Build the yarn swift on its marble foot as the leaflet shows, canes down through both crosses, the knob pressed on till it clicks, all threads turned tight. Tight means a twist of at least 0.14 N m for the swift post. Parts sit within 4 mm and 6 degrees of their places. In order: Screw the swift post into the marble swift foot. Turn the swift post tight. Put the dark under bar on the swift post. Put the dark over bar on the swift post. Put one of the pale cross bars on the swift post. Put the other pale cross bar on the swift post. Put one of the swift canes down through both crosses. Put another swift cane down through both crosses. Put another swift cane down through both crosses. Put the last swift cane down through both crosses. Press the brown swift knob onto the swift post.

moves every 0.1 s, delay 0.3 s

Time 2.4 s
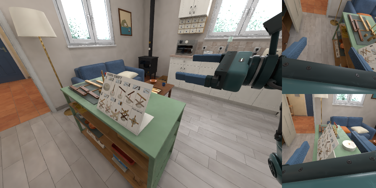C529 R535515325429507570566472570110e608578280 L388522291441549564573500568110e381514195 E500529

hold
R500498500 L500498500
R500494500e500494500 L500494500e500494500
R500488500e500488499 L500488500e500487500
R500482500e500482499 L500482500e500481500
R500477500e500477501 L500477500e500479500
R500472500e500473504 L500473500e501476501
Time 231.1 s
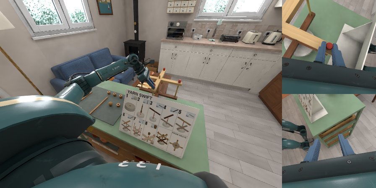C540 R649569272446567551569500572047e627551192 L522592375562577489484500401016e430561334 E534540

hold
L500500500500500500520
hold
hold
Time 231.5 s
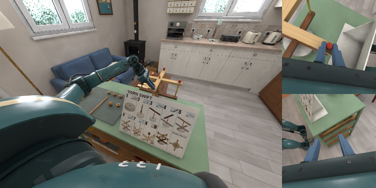C540 R649569272446567551569500572047e627551192 L522593375562577489484500401016e430561334 E534540

hold
hold
hold
hold
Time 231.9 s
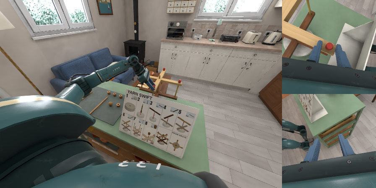C540 R649569272446567551569500572047e627551192 L522593375562577489484500401036e430561334 E534540

hold
L500493500
L498486501500500500520
L489483504500499499500
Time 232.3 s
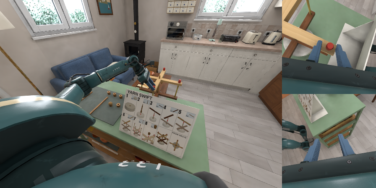C540 R649569272446567551569500572047e627551192 L522593375562577489484500401036e430561334 E534540

L476487508500498500500
L462495513500497500500
L453504517500497500500
L449511518500496499500
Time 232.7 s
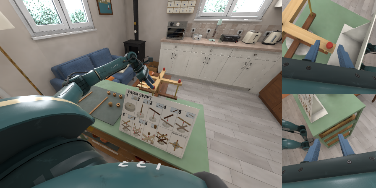C540 R649569272446567551569500572047e627551192 L519588376563577490485500401051e429559334 E534540

L451516516500495499500
L453520515500493500500
L454524514500492500500
L455528513500492500500
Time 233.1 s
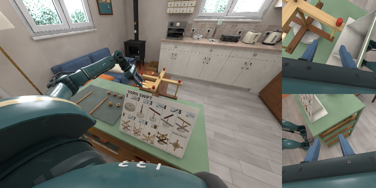C540 R649568272446567551569500572047e627551192 L502589382563577493489500401056e418557330 E534540

L456530512500492500500
L457532510500491500500
L457534509500490500500
L456535509500490500500
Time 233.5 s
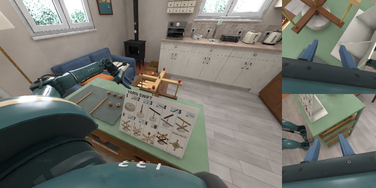C540 R649568272446567551569500572047e627551192 L479601389564577501501500400056e409556324 E534540

L457534508500490500500
L457533506500489500500
L456533504501489500500
L455531501501489500500
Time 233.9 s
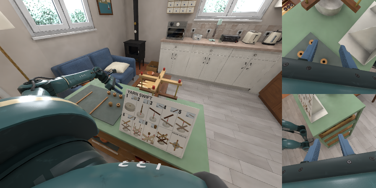C540 R649568272446567551569500572047e627551192 L463613392564577508513500401056e403556319 E534540

L457529498500490500500
L466522497500492500500
L477516497500494501500
L489507499
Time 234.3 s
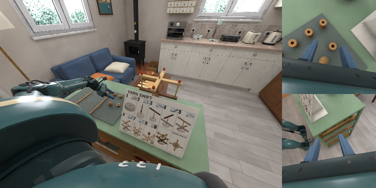C540 R649568272446567551569500572047e627551192 L442629393561576520531500405056e399556315 E534540

hold
L500500500
hold
L500501500
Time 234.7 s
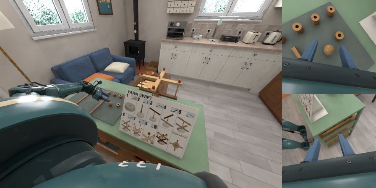C540 R649569272446567551569500572047e627551192 L433634392560577524537500407056e398557313 E534540

L503508498
L505515497
L506523496e506512502
L505527497e509515503
L504526499
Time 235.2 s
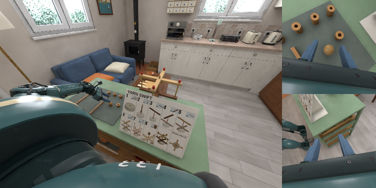C540 R649569272446567551569500572047e627551192 L434636392559577524537500407056e398557313 E534540

L501522500
L500517500
L500511500
L500505500
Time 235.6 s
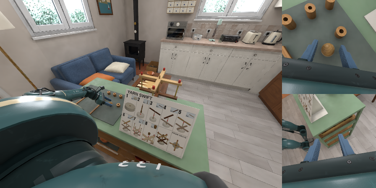C540 R649569272446567551569500572047e627551192 L436647391560577524537500407056e402564314 E534540

hold
hold
L500500500500500500460
L500500500500500500460
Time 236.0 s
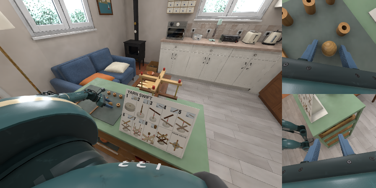C540 R649569272446567551569500572047e627551192 L436651391560577524537500407056e404568315 E534540

L500500500500500500460
L500500500500500500460
L500500500500500500462
hold
L500499500
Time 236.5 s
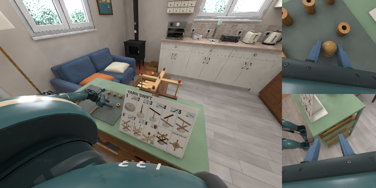C540 R649569272446567551569500572047e627551192 L436651391559577524537500407035e404568315 E534540

L500494500
L501487500
L506477503
L513469506
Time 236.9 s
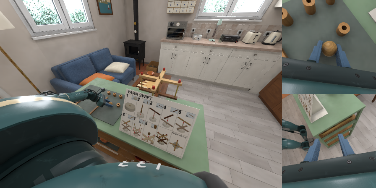C540 R649569272446567551569500572047e627551192 L436651391560577524537500407034e404568315 E534540

L524465511
L533465515
L538464517
L539465516
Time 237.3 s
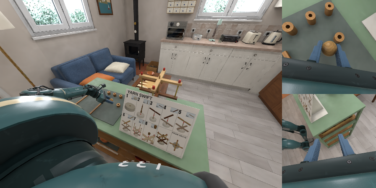C540 R649569272446567551569500572047e627551192 L439642392559577524537500407034e401562314 E534540

L540466514499500500500
L541467512
L543468509
L543469506
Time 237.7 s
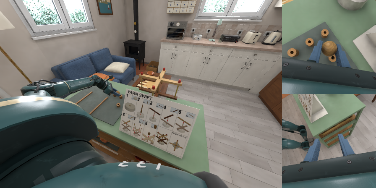C540 R649569272446567551569500572047e627551192 L456625400559577524537500407034e403558318 E534540

L544470504
L545470504
L546471502
L546471501
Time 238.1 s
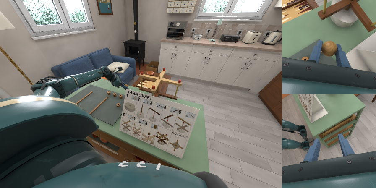C540 R649569272446567551569500572047e627551192 L474611404559577524537500407034e408557323 E534540

L547472501
L547473502
L548474503
L548476503
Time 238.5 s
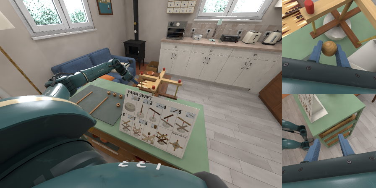C540 R649569272446567551569500572047e627551192 L494599405560576524537500407034e417557329 E534540

L549478504
L548480505500500500500
L537486504
L525491502
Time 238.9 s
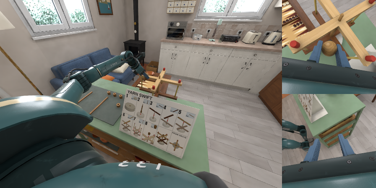C540 R649569272446567551569500572047e627551192 L515588406560576524537500407034e431556336 E534540

L511495501
hold
L500500500
hold
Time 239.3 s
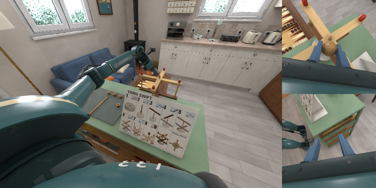C540 R649569272446567551569500572047e627551192 L529583408560576524537500407034e445553340 E534540

L502500500
L509501503
L517501506500500501500
L522502507
L521502506
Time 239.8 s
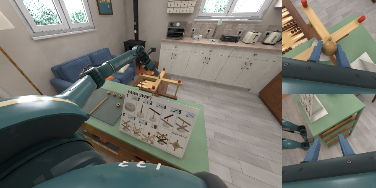C540 R649569272446567551569500572047e627551192 L530583408560576524537500407034e446553340 E534540

L512504503
L504506501
L500509501
L500510500
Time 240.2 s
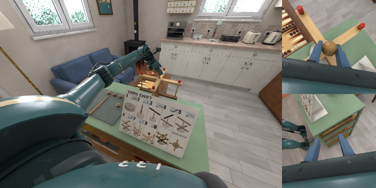C540 R649569272446567551569500572047e627551192 L538584410559577524537500407034e456551341 E534540

L500506500
hold
L500500500
hold
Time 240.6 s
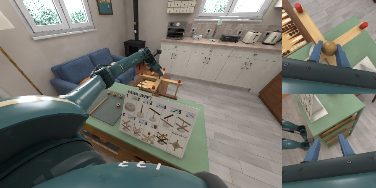C540 R649569272446567551569500572047e627551192 L538587410559577524537500407034e458553340 E534540

hold
L500501500
L500502500
L500505500
L500507500
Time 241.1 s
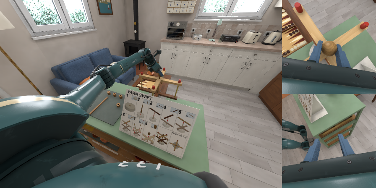C540 R649569272446567551569500572047e627551192 L538587411559577524537500407034e458553340 E534540

L500507500
L500507500
L500509500
L500511500
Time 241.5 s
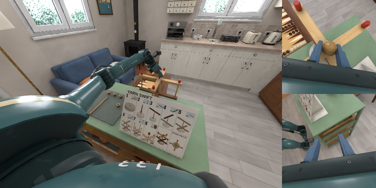C540 R649569272446567551569500572047e627551192 L538589411559577524537500407034e458554340 E534540

L500513500
L500514500
hold
hold
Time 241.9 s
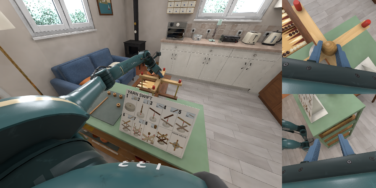C540 R649569272446567551569500572047e627551192 L539590411560576525537501407034e458554340 E534540

L500511500
L500509500
L500505500
L500501500
L500498500
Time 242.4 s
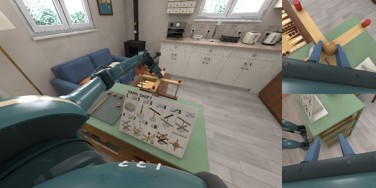C540 R649569272446567551569500572047e627551192 L539590411560576525537501407034e457555341 E534540

L500497500
L500496500
hold
hold
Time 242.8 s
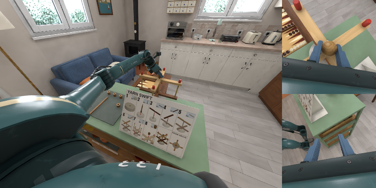C540 R649569272446567551569500572047e627551192 L538590410559577524537501407034e457554340 E534540

L500497500
L500499500500500500526
hold
L500502500500500500500
L500503500
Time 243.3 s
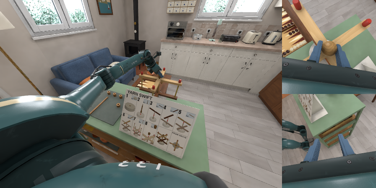C540 R649569272446567551569500572047e627551192 L538590410559577524537501407034e458554340 E534540

hold
hold
L499499500
L498492499
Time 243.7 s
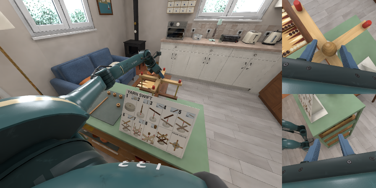C540 R649569272446567551569500572047e627551192 L538590411559577524537501407060e458554340 E534540

L495482498500500500530
L487471495500500499500
L479464491500500498500
L471461488501500497500
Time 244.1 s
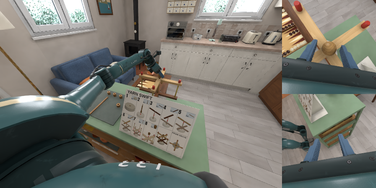C540 R649569272446567551569500572047e627551192 L538587410559577524537501407060e457553340 E534540

L465464486502500496500
L462467485502500495500
L464469485501501495500
L472475489501501496500
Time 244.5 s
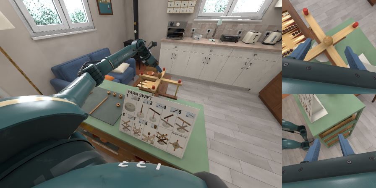C540 R649569272446567551569500572047e627551192 L528572406562574526538501407090e446550340 E534540

L482484493
L492494496
hold
L500500500
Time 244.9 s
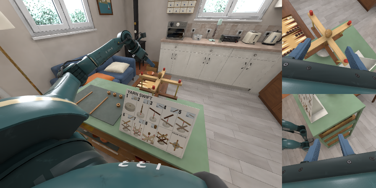C540 R649569272446567551569500572047e627551192 L515560401566570527538501407090e429548337 E534540

L500500501500500499500
hold
hold
hold
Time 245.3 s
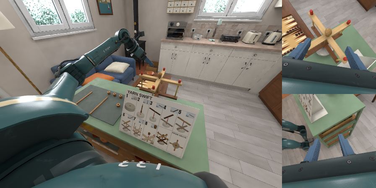C540 R649569272446567551569500572047e627551192 L513559400566570527537500407090e427547336 E534540

hold
hold
hold
hold
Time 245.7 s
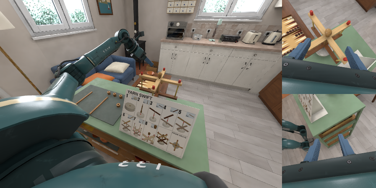C540 R649569272446567551569500572047e627551192 L513559401567569527537500407090e427547336 E534540

hold
hold
hold
hold
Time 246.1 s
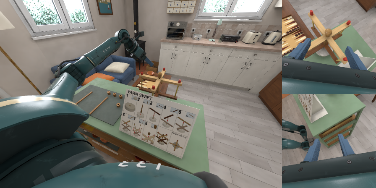C540 R649569272446567551569500572047e627551192 L513559401567569527537500407090e427547336 E534540

done
